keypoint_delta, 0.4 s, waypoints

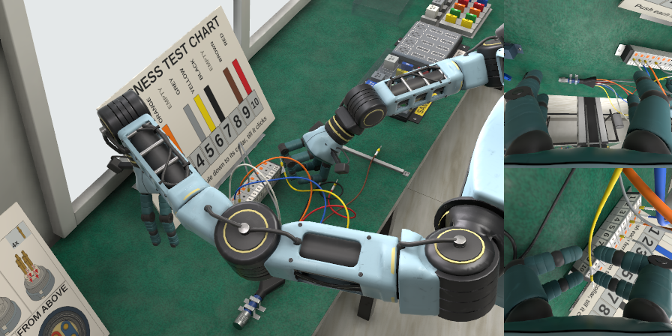R 94 1070 1064, -66 73 -18, -68 -68 -27, 11, tips 19 -14 109, 19 14 109, -19 14 109, -19 -14 110. L -115 948 857, 33 94 -4, 33 -8 94, 112, tips 19 66 131, 19 -66 131, -19 -66 131, -19 66 131. Base. Camera 1121, 1 70 71, 100 -1 0

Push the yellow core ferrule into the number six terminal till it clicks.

R486511497499499504500500501t500500500i500500500m500500500r500500500 L500500500 B500500500
